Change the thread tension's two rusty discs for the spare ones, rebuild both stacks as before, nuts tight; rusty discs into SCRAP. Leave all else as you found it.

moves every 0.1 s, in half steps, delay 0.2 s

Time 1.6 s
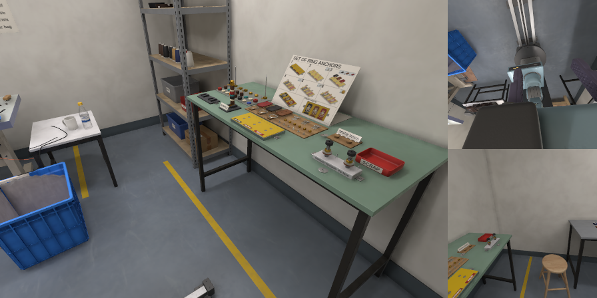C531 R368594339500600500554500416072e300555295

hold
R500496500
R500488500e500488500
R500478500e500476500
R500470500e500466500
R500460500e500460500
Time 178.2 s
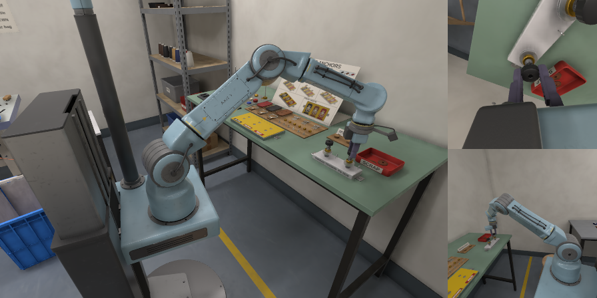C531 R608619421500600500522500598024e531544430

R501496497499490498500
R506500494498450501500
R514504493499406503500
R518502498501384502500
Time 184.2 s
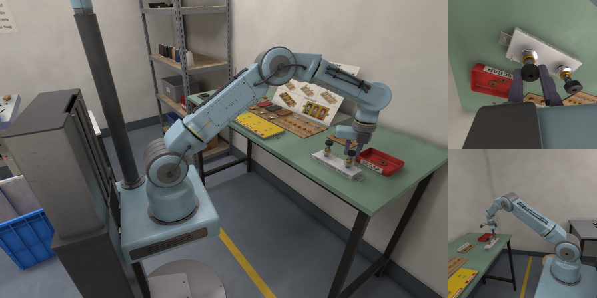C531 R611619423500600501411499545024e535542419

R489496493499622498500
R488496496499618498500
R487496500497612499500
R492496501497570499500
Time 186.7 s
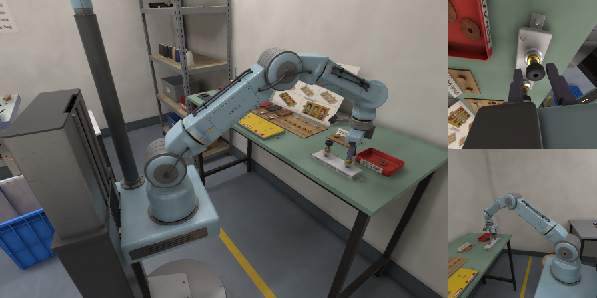C531 R611619429500600500449500414036e536541410

R482500498498386501500
R484500495501388502500
R486500490501386502500
R489500487500390500500
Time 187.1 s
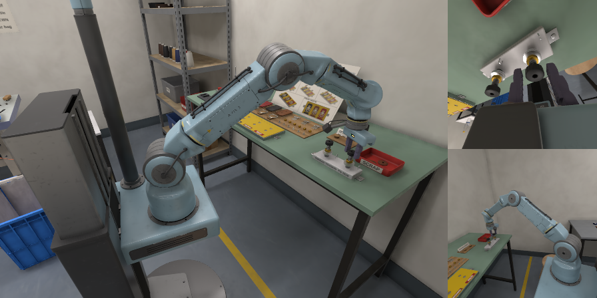C531 R607619429500600500531499405036e535538404

R491500486500392500500
R493500486500394500500
R497502484501394502500
R501502485501398502500
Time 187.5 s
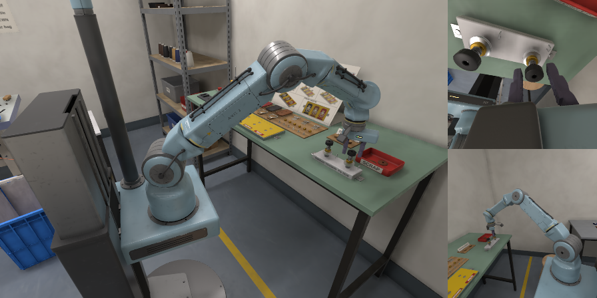C531 R605619427500600500591500459036e535537397

R505500484500396500500e508510461
R505498484500396500500
R508500487501400502500
R512502492501400502500e514522472
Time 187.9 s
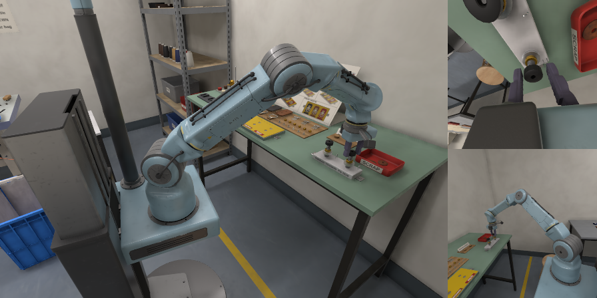C531 R605619423500600500593500535036e536539389

R513502495500400500500e520536455
R511502496500410500484e525546449
R509500501500448500500e517532471
R503500508500492500500e504508501
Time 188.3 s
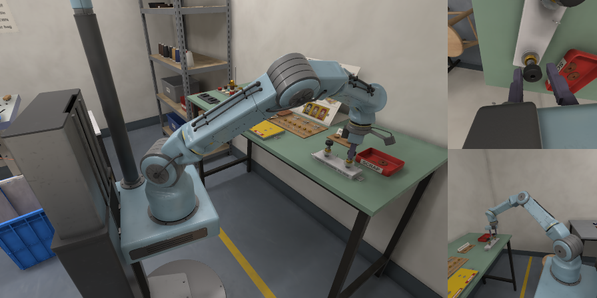C531 R607619421500600500544500590036e539544382

R496500508500542500500e490476531
R491500505500582500492e478458554
R492500507500600500500e481464549
R492500509500602500500
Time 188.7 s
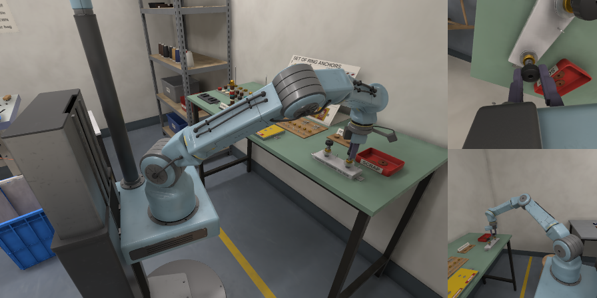C531 R607619421500600500534500594025e541546380

R493500511500602500504
R496500512499602498500
R498500513499606498500
R501500515499606498500
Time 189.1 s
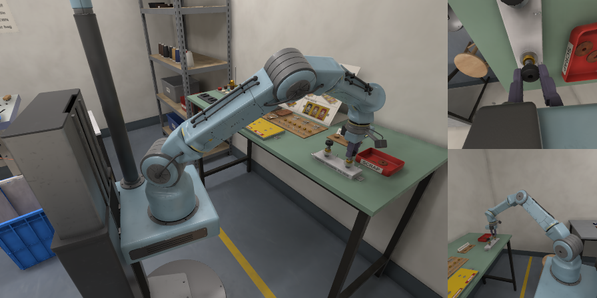C531 R606619423500600500589500546024e537540388

R503500514499606498500
R505500513499604498500
R506498513499608498500
R510498511499610498500
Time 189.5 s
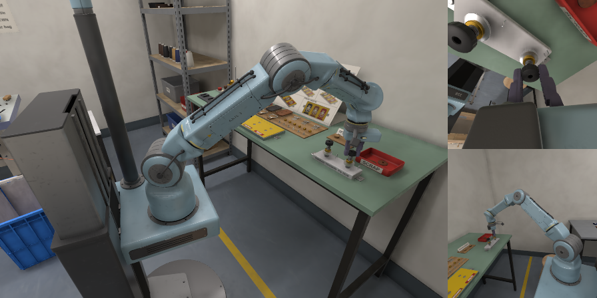C531 R605619425500600500596500471024e536538395

R512498511499616498500
R513498508499612498500e502506529
R515498506497612499500e501508527
R516498503497616499500
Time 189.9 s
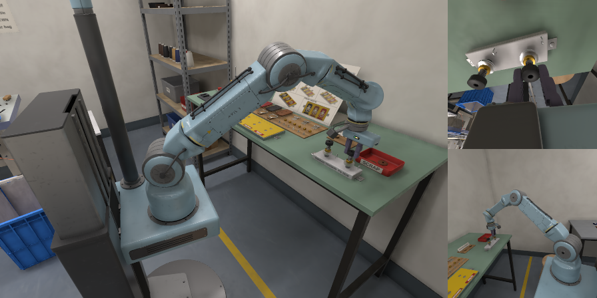C531 R607619427500600501543501410024e536538402

R515498499499614498500
R514498497499614498500
R513498494497616499500
R512498492497616499500
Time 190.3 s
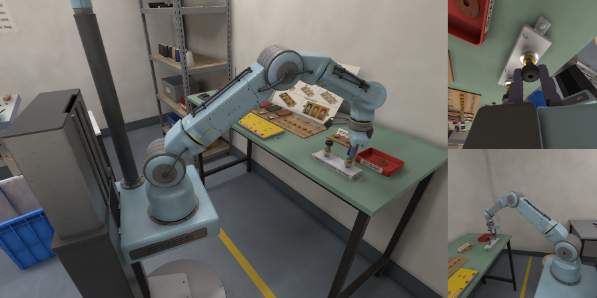C531 R609619427500600501461500408024e536540408

R509498490499614498500
R507498489499614498500
R504498488499618498500
R500498487499620498500
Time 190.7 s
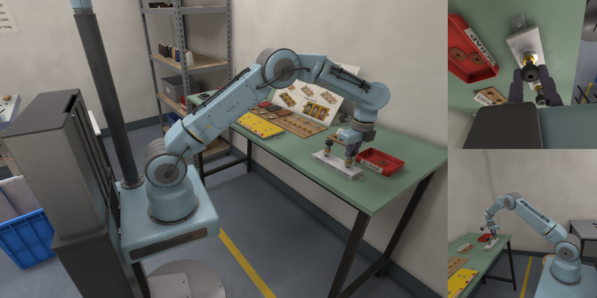C531 R611619426500600500405500469024e535541414

R498496488499622498500
R494496489499620498500
R493496492497622499500
R490496495497620499500e488502532
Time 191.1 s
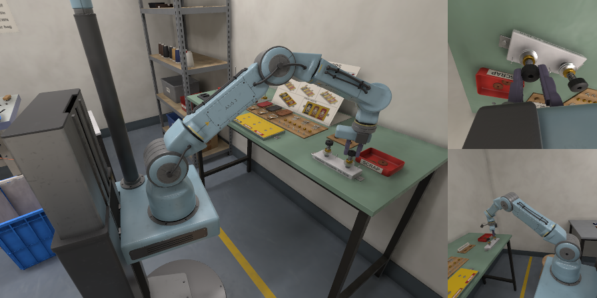C531 R611620423500600501416499554024e534542420

R489496498499620498500
R489496499499612498500
R494496500499570498500
R498496501499528498500
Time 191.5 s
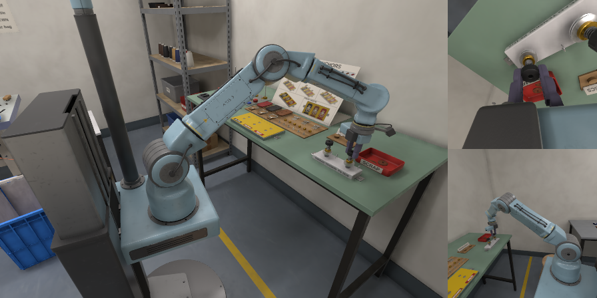C531 R609620421499600501490499600024e532543427

hold
hold
R500496500499500498512
R501496497499492498500
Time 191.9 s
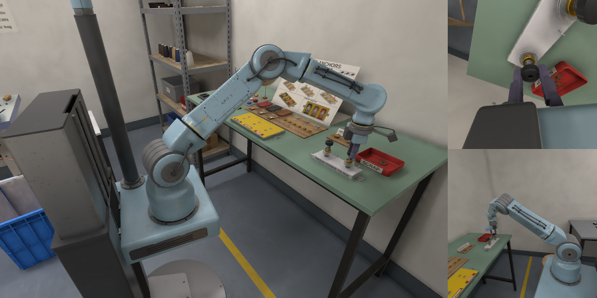C531 R608620421500600500522500598024e531544430

R506496494500450500500
R513500494498404501500
R518502496500384500500
R516500505500382500500
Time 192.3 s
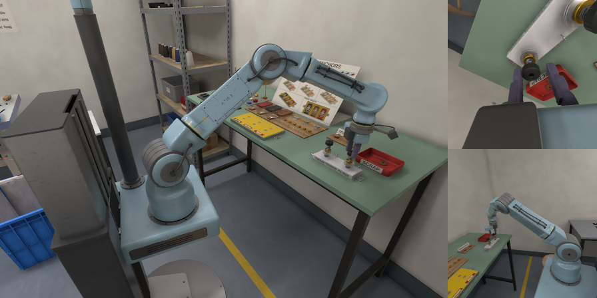C531 R608619421500600500506500600036e531543428

R516500509500378500500
R512502515501380502500
R508502516501380502500
R506500517500378500500
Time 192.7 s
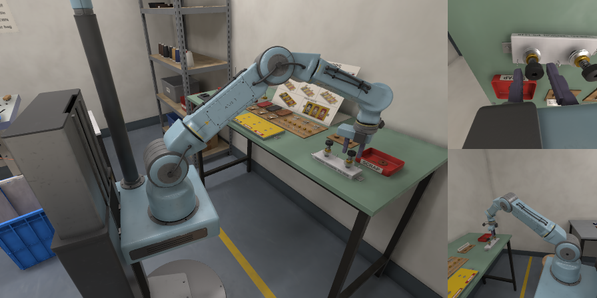C531 R612619422501600500427501569036e534542420

R500500519500378500500
R496500518498380501500
R493500517498382501500
R490500514501382502500
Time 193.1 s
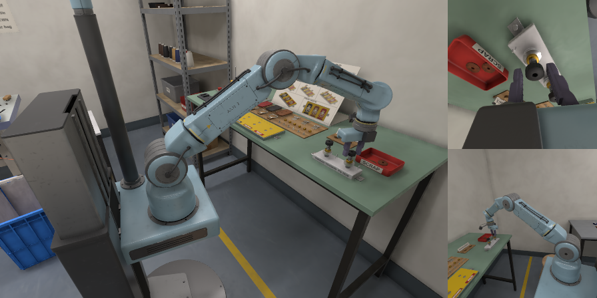C531 R613619425500600500401500485036e536543415

R486502509501382502500
R485500505500388500481e497488467
R487498500500428500500
R494500494500478500500
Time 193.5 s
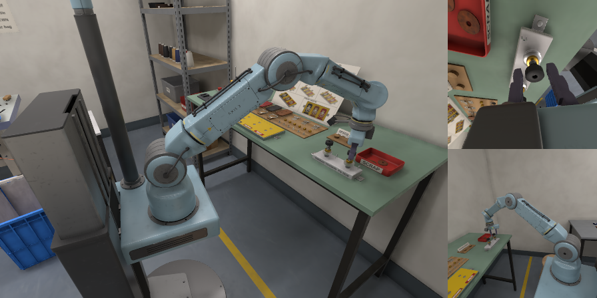C531 R610619428500600500458500409036e536541410

R504500499500536500500
R510500499500584500500
R511500496500608500500
R511500494499612498500
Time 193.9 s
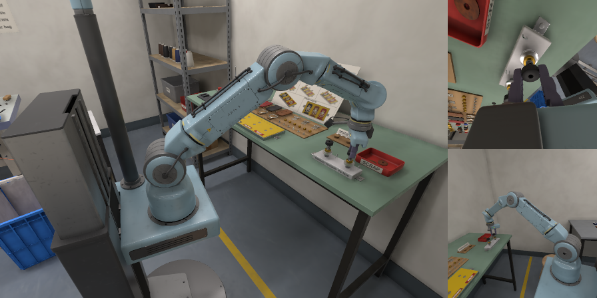C531 R610619427500600500460500408024e536540407

R508500493499614498490
R508500491499612498500
R505500490499612498500
R503500490499610498500
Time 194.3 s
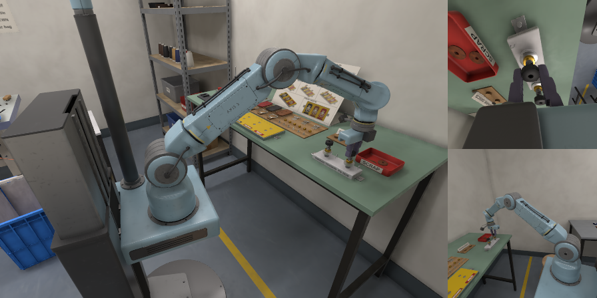C531 R611619425500600500406500466024e535541413

R501500491499610498500
R499500492499610498500
R497500492499602498500
R496500495499592498500e493498522
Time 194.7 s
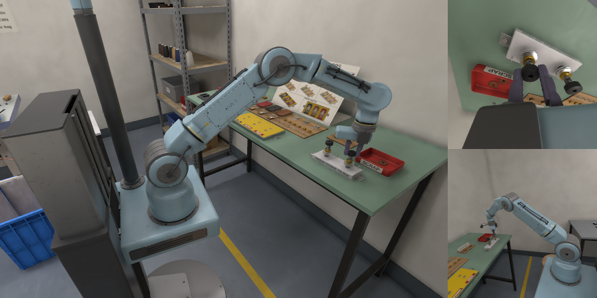C531 R611619423499600500410499544024e535542418

R497500497499574498500
R499500498499552498500
R500498500497534499500
hold
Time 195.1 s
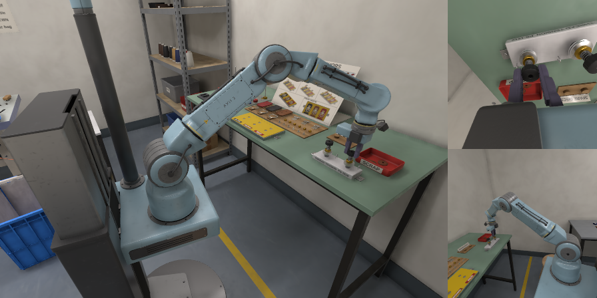C531 R610619422500600501448499585024e533542422

hold
R503498501499506498511
hold
hold
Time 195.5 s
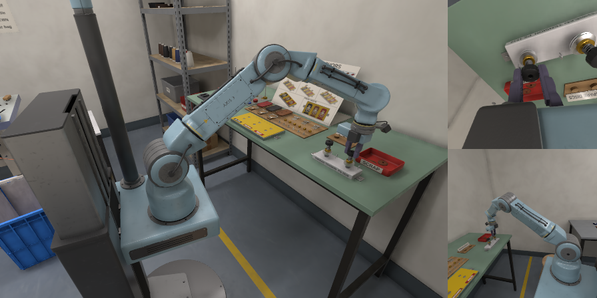C531 R610619422500600500455500589024e533542424

hold
hold
R501484497
R501466496500500500537
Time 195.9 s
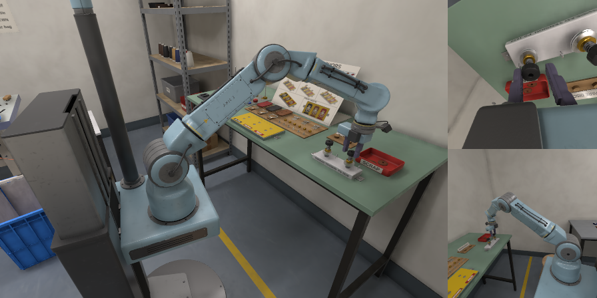C531 R610619422500600500457500590035e533542424

R498442494
R492428494
R473420490
R456424483
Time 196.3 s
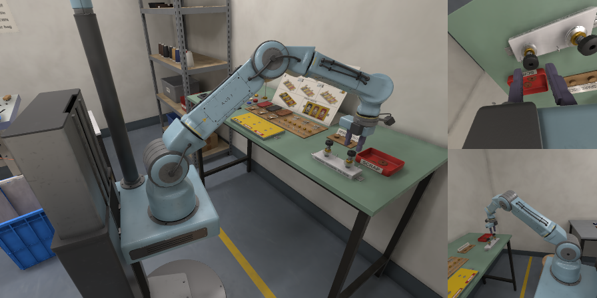C531 R610610421500600500457500590035e531540423

R445444481
R442470478
R450488483
R466496488
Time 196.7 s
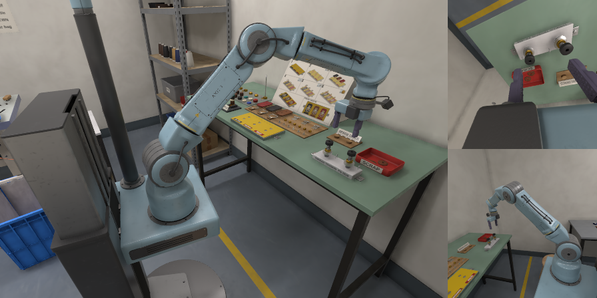C531 R600596417501600500457500590072e522529421

R483500493
hold
hold
hold
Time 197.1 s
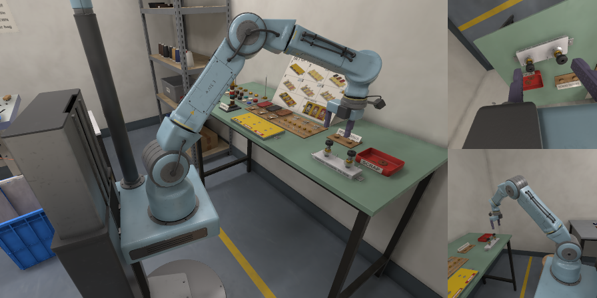C531 R594595415501600500457500590072e515523420

hold
hold
hold
hold
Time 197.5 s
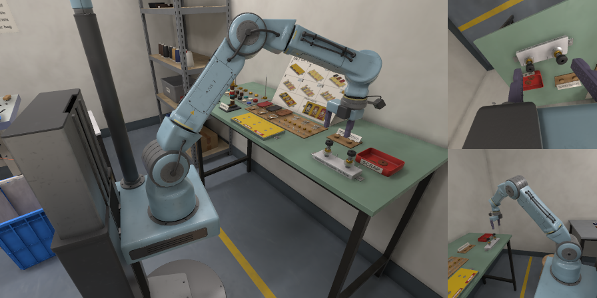C531 R594595415500600500457500590072e515523420

hold
hold
hold
hold
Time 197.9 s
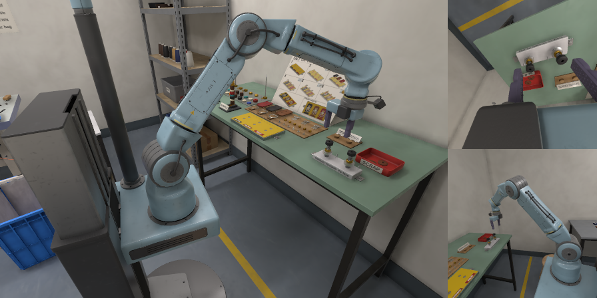C531 R594595415500600500457500590072e515523420

done
